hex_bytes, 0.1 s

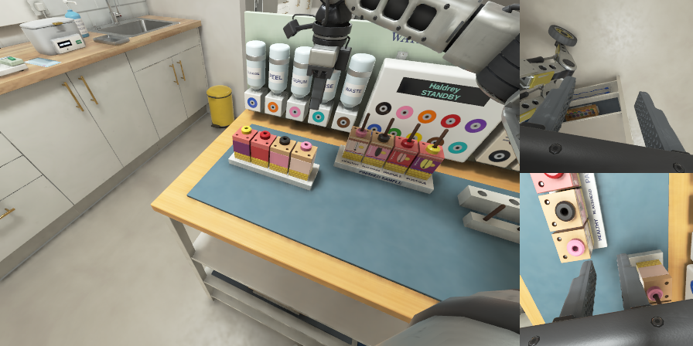R 132 235 474, -1 100 1, 38 -1 93, 24. L -449 191 -74, 0 100 0, -63 0 78, 64. Base. Head -20 45. Camera 445, 0 71 71, 100 0 0

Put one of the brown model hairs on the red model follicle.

69C8587FB800800800C7C8008008008008008006A0800800800800800
